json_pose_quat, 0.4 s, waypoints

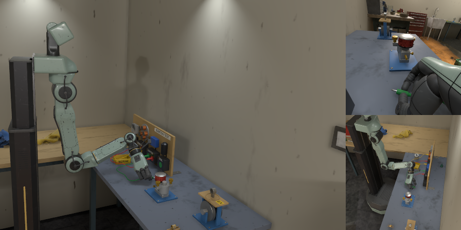R 539 -131 12, 45 -13 -88, -26 -97 1, 0, tips 22 41 128, 25 67 130, 8 52 80, -13 49 72. Base. Camera 2 -1784 830, 35 90 -24, 94 -35 7
{"arm": {"position": [0.539, -0.131, 0.012], "rotation": [0.036, 0.962, -0.126, 0.240], "gripper": 0.000, "thumb": [0.022, 0.041, 0.128], "index": [0.025, 0.067, 0.130], "middle": [0.008, 0.052, 0.080], "ring": [-0.013, 0.049, 0.072]}, "base": [0.000, 0.000, 0.000]}

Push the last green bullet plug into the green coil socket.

{"arm": {"position": [0.539, -0.131, 0.030], "gripper": 0.001, "thumb": [0.023, 0.045, 0.126], "index": [0.025, 0.064, 0.129], "middle": [0.008, 0.053, 0.079]}}
